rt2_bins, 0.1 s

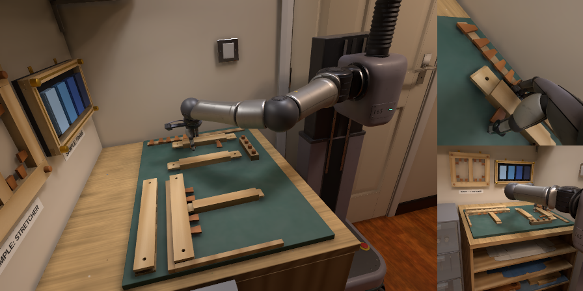R -97 -617 29, -3 0 -100, -100 4 3, 60, tips 13 2 106, 18 74 106, 3 75 105, -10 75 102. Base. Camera 748 -654 449, -87 14 -46, 20 98 -8

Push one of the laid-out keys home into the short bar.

0 128 128 128 128 128 128 54 128 127 128 128 129 128 128 129 128 128 129 128 128 128 128
